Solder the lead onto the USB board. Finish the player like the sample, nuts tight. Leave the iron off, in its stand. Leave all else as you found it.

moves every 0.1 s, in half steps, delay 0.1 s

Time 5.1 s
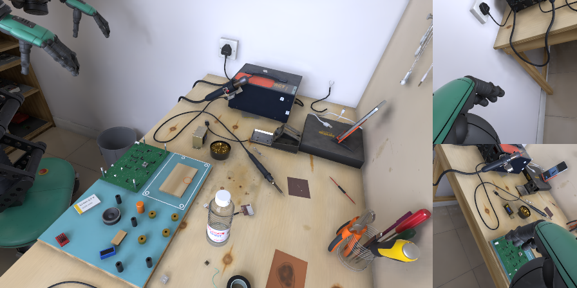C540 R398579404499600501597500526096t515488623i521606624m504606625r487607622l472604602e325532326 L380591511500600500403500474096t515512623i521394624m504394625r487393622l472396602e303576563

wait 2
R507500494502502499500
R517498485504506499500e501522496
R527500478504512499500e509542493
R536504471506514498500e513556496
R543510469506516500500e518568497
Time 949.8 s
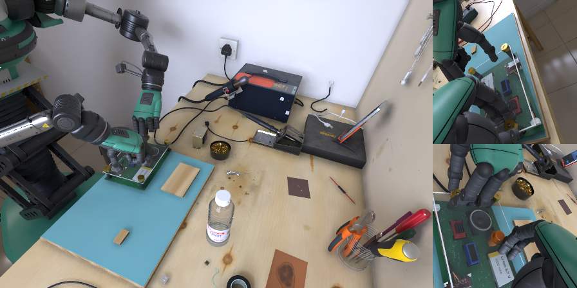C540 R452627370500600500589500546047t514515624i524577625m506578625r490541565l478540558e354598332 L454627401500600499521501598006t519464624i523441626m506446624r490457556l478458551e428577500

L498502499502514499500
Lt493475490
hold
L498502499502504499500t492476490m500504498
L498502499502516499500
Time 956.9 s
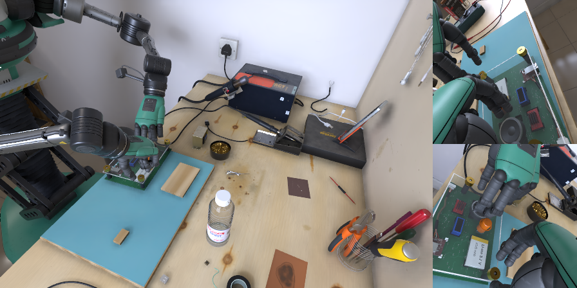C540 R460622359500600500555500584026t515527624i523567625m506567625r490540566l478539559e368586334 L458627391500600500510500599039t515480624i524426625m506426625r490459566l479460559e431577493

L500514500
L499514502
L499514502
hold
R502500499
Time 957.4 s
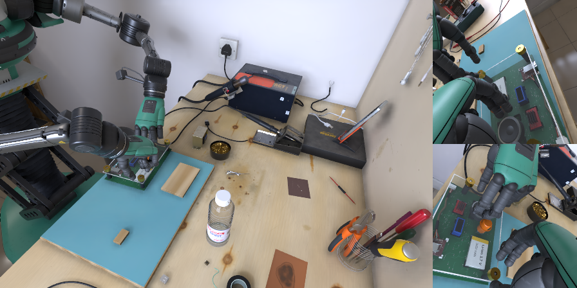C540 R460622359500600500555500584026t515527624i523567625m506567625r490540566l478539559e368586334 L458628391500600500510500599039t515480624i524426625m506426625r490459566l479460559e431577492

hold
R502504499 L501516502
R502514499t500501500m500499500 Lt501501501
R502522499t500502500
R503524497t501508498i500497499m500496498r500500499l501500499
R504518499t500502499i501500500m500499499r500500501l501500500
Rt500498500i500499500m500500501
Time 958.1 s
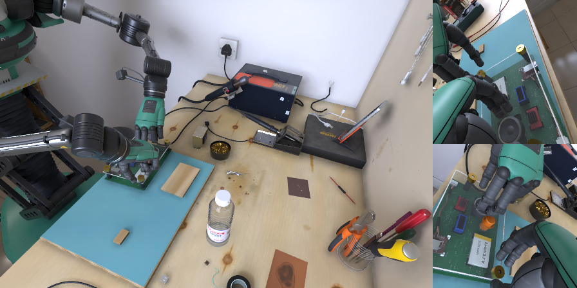C540 R460626358500600500555500584019t516531623i523566625m506565624r490540565l479539559e368587334 L458628391500600501510499599039t515480624i524426625m506426625r490459566l479460559e431577492

Ri500500501m500501501r500500501
Ri500501501
Rt500503501i500496501m500495500
Ri500495500
Rt500504500i500493499m500495500
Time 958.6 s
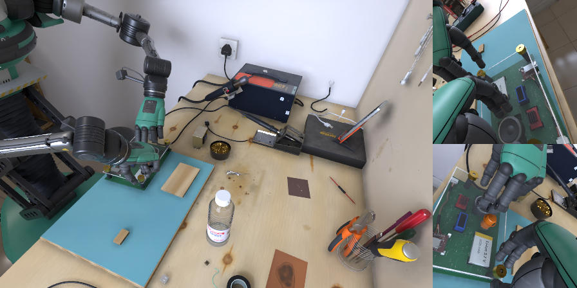C540 R460627359500600500555500584018t515530625i524563626m506562625r490540566l479539559e368587335 L458628391500600501510499599039t515480624i524426625m506426625r490459566l479460559e431577492

Rt500505500i500493500m500495500
Rt500505500m500499500
Rt500505500 Lt500502500
Rt500507498i499496498m500495498r500500499
Rt501515494i498492496m499490496r500500497l500500498
Rt502518493i498490496m499489495
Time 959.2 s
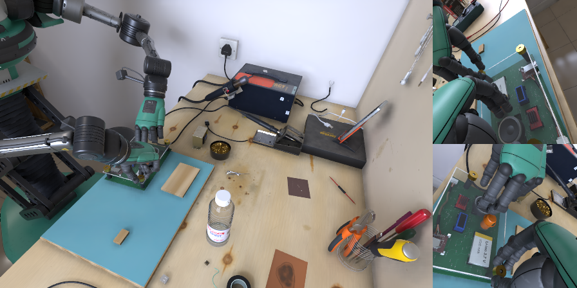C540 R460626359500600500555500584010t515534625i524558626m506560626r490540566l479539559e368587335 L458628391500600501510499599040t515481624i524426625m506426625r490459566l479460559e431577492

Rr500500497l501500497 L499516502
Rt501519493i498489496m500490495r500500497 Lt499501501
Rm500490496r500500497l501500498
Rt501519493r500500497l500500498 Li499499501
Rt501520493m500489496r500500497l500500498
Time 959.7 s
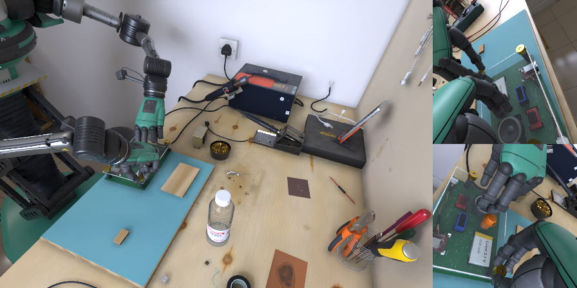C540 R460627359500600500555500584008t516535624i524557625m506559625r490540561l479539555e368587335 L458627391500600501510499599039t515481624i524426625m506426625r490459566l479460559e431577492

Rt501520492m500489495l500500498 Li500499500
Rt501521492i498488496r500501497l500501498 Lt500502500i500499499
Rl500501498
R502502499t501522491i497488495
Rt501524490i496487495m499487494r499501499l500501499
Rt502526489i496486494
Rr499501499l500501499
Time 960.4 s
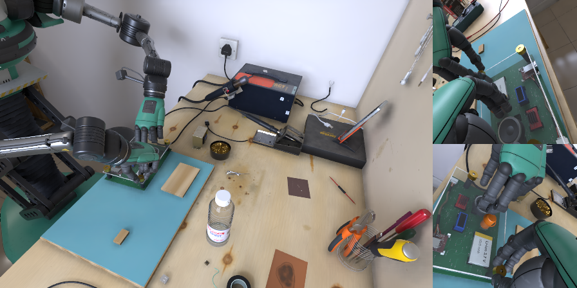C540 R460627359500600500555500584007t516535624i524557626m505557625r490542557l478541551e368587335 L458628391500600501510499599040t515481624i523425625m506426625r490459566l479460559e431577492

Rr500501499
R504500499500504500500 Li500501501
R502500499500520500500
R502502499500538500500
R502502499499548498500
R503502497499550498500 Li501500500
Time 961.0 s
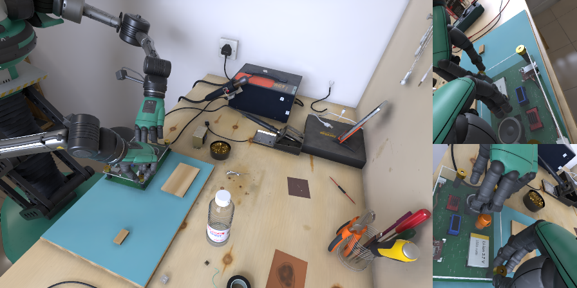C540 R460627359500600500571500570007t514535624i524556625m505558625r490542556l478542551e363590333 L458627391500600500510500599040t515481624i523426626m506426625r490459566l479460559e431577492

R503502497500550500500 Lt501501501
R503502497500550500500
R503502497498550501500
R503502497498546501500t509525490i498489495m501486493r500501500
R503500495500530500500
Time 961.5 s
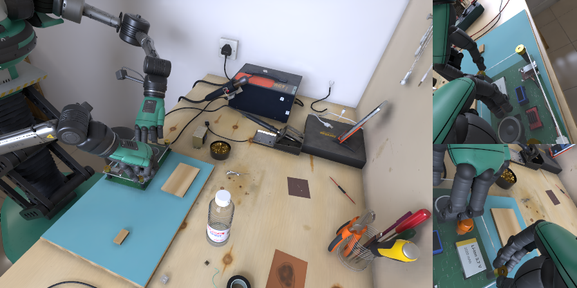C540 R460627359500600500594500535006t509536623i524554624m506560626r490542556l478542551e358595332 L458627391500600501510499599039t515480625i524426626m506426625r490459566l479460559e431577492

hold
R503502495t512525490m498484492
Li499500499
R503502497498506501500t514525490m498483492
R503502495498520501500 Lt501503500i499500500
R503502495499536502500
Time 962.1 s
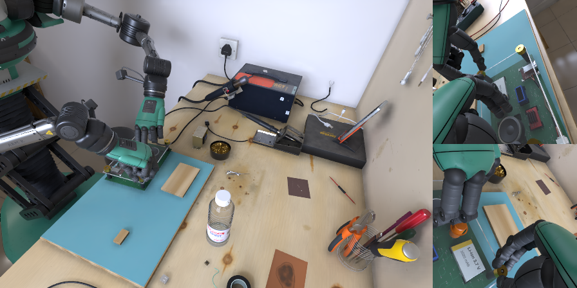C540 R461627359501600500596499527006t509536623i525553624m507560626r490543556l478542551e357596333 L458627391501600501510499599039t515480625i523426625m506426625r490459566l479460559e431577492

R503502495501544502500t515526489
R503502495500542500500 Li501500500
R503502495500528500500t517526489i496491496m498482491
hold
Rt508526489i498494498m498481490
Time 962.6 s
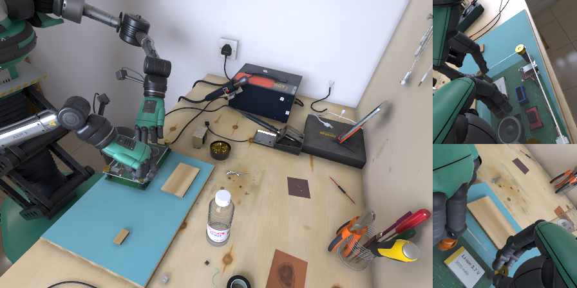C540 R461627360501600501600499499001t521540623i523550623m506560626r490543556l478542551e357598335 L458628391500600500510500599039t515480624i524426625m506426625r490459566l479460559e431577492

Rt496521491i498492497m499483492
Rt494514493m501491496 Lt500504501
R499500498 Lt500504501
R503498503i498488495
R507492509t493513494
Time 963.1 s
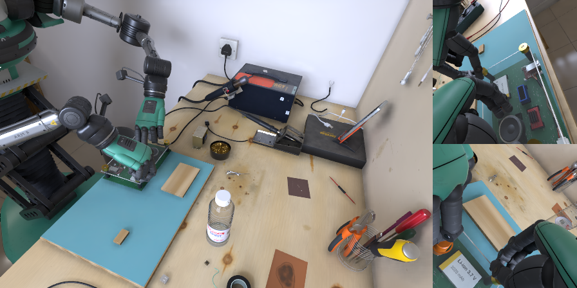C540 R461627359500600500600500498000t527547620i522554625m506550622r490543556l478542551e358598335 L458628391500600501510499599039t515480624i524426625m506426625r490459566l479460559e431577492

R505478509t491506498i499493497m500498499r500499502l500499501
R501470504t491494502i501499499m500507502r500498506l501499503
R496476495t491482504i501509500m500518504r500497507l501498507 Li499499501
R495490489498490501500t492481504i501510500m500517504r500499507l500499505
R496502493499458502500t497486502 Lt500504501
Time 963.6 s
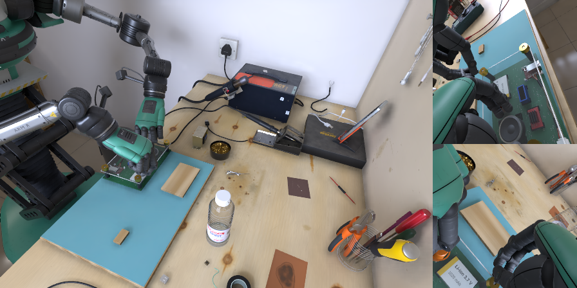C540 R461621359500600500600500499008t516537623i523560625m506560624r490540562l479540556e359596334 L458628391500600501510499599039t515481624i524426625m506426625r490459566l479460559e431577492

R499502496501426502500r500500502l500500502 Li500499500
R501500498502408501500t500498500r500500501
R501500498502404499500
R504500499502402499500l500500501
R502500501502412499500
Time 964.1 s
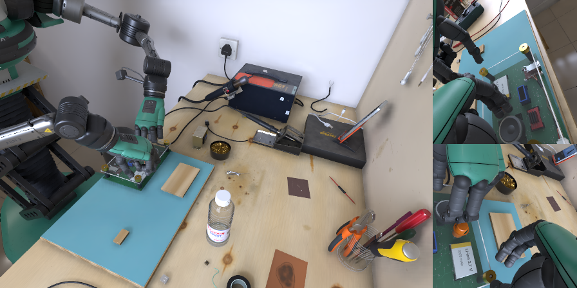C540 R460622358500600499579501562024t515527624i524566625m506566626r490540566l478540559e364589332 L458627391500600501510499599039t515480625i524426626m506426625r490459566l479460559e431577492

R502498501502444499500
hold
R502500499
hold
hold
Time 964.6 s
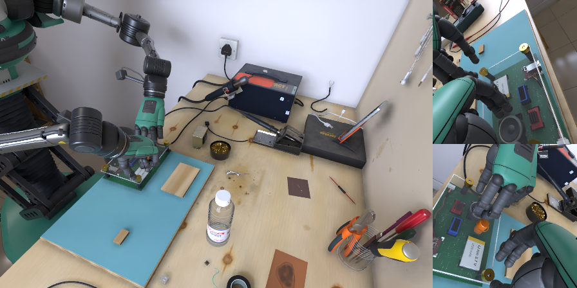C540 R461622359500600500554500584024t515527625i524566625m506566626r490540566l478540559e368586334 L458627391500600501510499599039t515480625i524426626m506426625r490459566l479460559e431577492

hold
R502502499 Lt500505500
R502504499
Li500499499
hold
Lt500504501
Lt500501501m500501500
R488500503500494500500t500499500i500501500m500501500 Lt500494499i500503500m500503499r500500499l500500499
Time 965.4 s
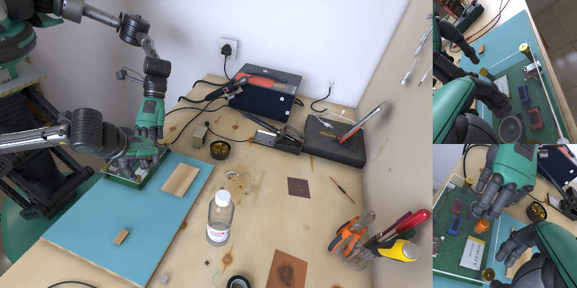C540 R461622359500600500555500584024t515527625i524566625m506566626r490540566l478540559e368586334 L458628391500600501510499599040t515481624i524425625m506426625r490459566l479460559e431577492

R472500510500488500500 Lt501488498i499506500m500506499r500500497l500500497
R450502516498480501500i500501500 Lt500501501i500500501m500499501r500500501l500500501
R434502518500474500500 Lm500497501r500500501l500500501
R423504521501468502500 Lt500505501
R421504522501468502500 Lt500506501i501498501m500497500
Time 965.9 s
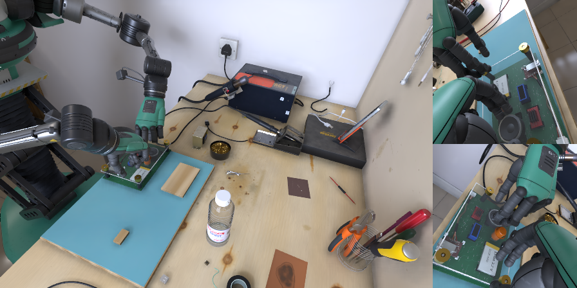C540 R452622361501600499544500590026t515526625i524567625m506567626r490540566l478540559e363589331 L458628391500600500510500599035t515477624i523427625m506428625r490460566l479461559e431577492

R431502521501472502500 Li501498500m500499500
R445502517501476502500 Lt500506501m500499500
R464500512501484502500 Li500497500
hold
R498500501 Lt500506501i499500500
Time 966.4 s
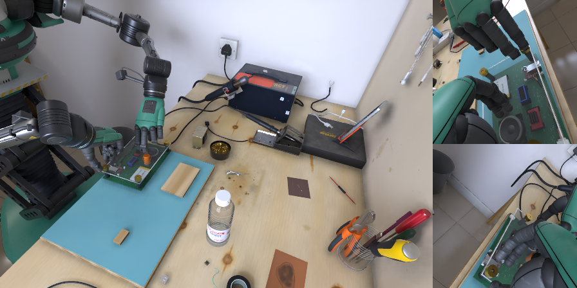C540 R435622366501600500522500598026t515526625i524567625m506567626r490540566l478540559e354593327 L458628391500600500510500599039t515479624i524425625m506425625r490460566l479460559e431577492

Lt500507500
Li500501500
R502506499
R502516499t500501500i500499500m500499500 Lt500507501
R502522501t500502500e498500499
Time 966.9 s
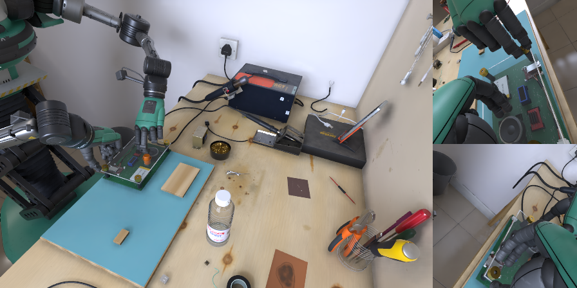C540 R435623366500600500522500598026t515526625i524567625m506567626r490540566l478540559e354593327 L458628391500600500510500599041t515482624i524425625m506425625r490460566l479460559e431577492

R502524501
R502518499t500501500 Lt500504501
Li500501500
R502502499
Rt500501500m500499500 Lt500502501
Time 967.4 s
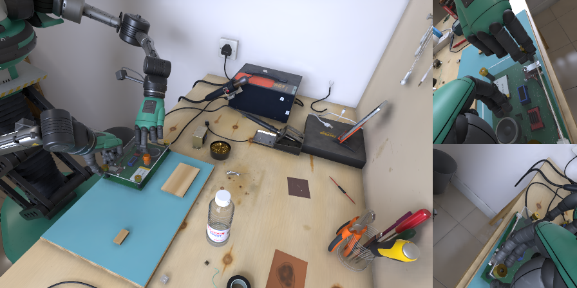C540 R435627366500600500522500598023t515528625i524566625m506566626r490540566l478540559e353593327 L458628391500600501510499599042t515483624i524426625m506425625r490460566l479460559e431577492

Rt500505500i500495500m500494500
hold
Rt500505500i500495500m500494500 Lt500502501
Rt500505500i500495500m500494500
Rt500503500i500495500m500499500 Lt500501500
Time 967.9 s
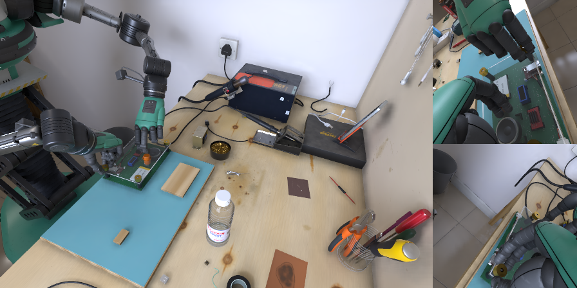C540 R435627366500600500522500598012t515533625i524561626m506559626r490540566l478540559e353593327 L458627391500600501510499599041t515482625i524426625m506425625r490460566l479460559e431577492

Rt500506498i499497499m500497498
Rt502516494i498493497m500492496r500500498l501500498
Rt503525489i498489495m499488493r500500497 Lt500501500
Rt503522491m499489495l501500497
Rt503522492i498488496m500488495r500500497 Li500499500
Rt504524490i497488495m500487494r500500497l500500498 Lt500499500
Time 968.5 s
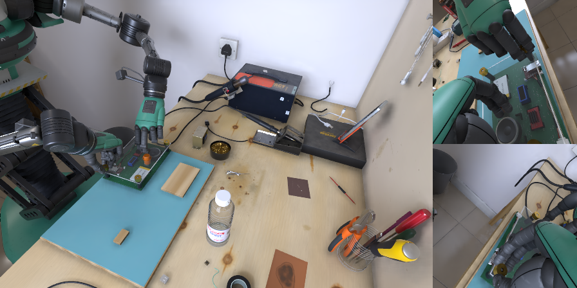C540 R435627366500600500522500598008t514535624i524559625m505558625r490540563l479540557e353593327 L458628391500600501510499599041t515482624i524426625m506425625r490460566l479460559e431577492

Rt504525490r500500497l500500498
Rr500500497l500501498
Rl500501498
Rr500501497l500501498 Lm500501500
R502498499
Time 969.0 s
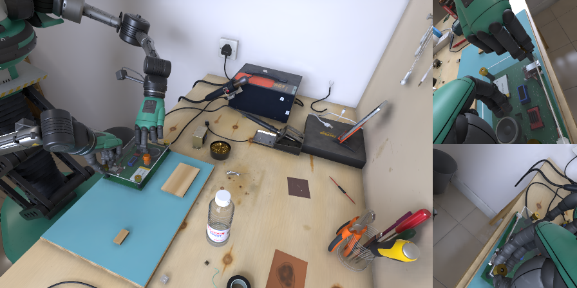C540 R435627366500600500522500598008t514535624i523559625m506558625r490540559l479541553e353593327 L458628391500600501510499599041t515482624i524426625m506425625r490460566l479460559e431577492

Lt500499500
Rt505526489r499501499l500501499
Lt500498500
Lt500498501
R502498499500506500500i498487495r500501499l500500499
R502498499500526500500 Li500499501
R502500499500546500500 Lt500498500
R502500499500558500500 L498516501t500498500
